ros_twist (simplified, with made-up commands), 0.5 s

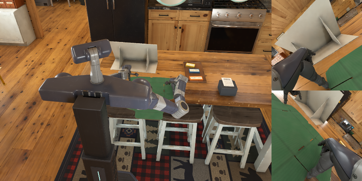R 605 -396 20, 16 5 -99, 93 34 16, 73, tips 14 -13 123, 15 106 124, 6 43 75, -10 40 66, -22 39 60. L 752 -29 43, 52 0 -85, -85 0 -52, 75, tips 20 15 122, 15 -106 124, 6 -44 74, -10 -40 67, -21 -39 60. Base. Camera -883 -338 1170, 77 12 -62, 14 -99 -2

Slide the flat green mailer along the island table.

right_twist: {linear: {x: 0.031, y: 0.141, z: -0.002}, angular: {x: -0.01, y: 0.04, z: -0.01}}
right_gripper: {position: 0.068}
right_thumb: {thumb_x: 0.001, thumb_y: 0.003, thumb_z: 0.001}
right_index: {index_x: 0.000, index_y: 0.000, index_z: 0.000}
right_middle: {middle_x: 0.000, middle_y: 0.000, middle_z: 0.000}
right_ring: {ring_x: 0.000, ring_y: 0.000, ring_z: 0.000}
right_little: {little_x: 0.000, little_y: 0.000, little_z: 0.000}
left_twist: {linear: {x: 0.015, y: 0.147, z: -0.003}, angular: {x: 0.00, y: 0.08, z: 0.00}}
left_gripper: {position: 0.073}
left_thumb: {thumb_x: -0.008, thumb_y: -0.007, thumb_z: 0.002}
left_index: {index_x: 0.000, index_y: 0.000, index_z: 0.000}
left_middle: {middle_x: 0.000, middle_y: 0.000, middle_z: 0.000}
left_ring: {ring_x: 0.000, ring_y: 0.000, ring_z: 0.000}
left_little: {little_x: 0.000, little_y: 0.000, little_z: 0.000}
cmd_vel: {linear: {x: 0.000, y: 0.000}, angular: {z: 0.000}}
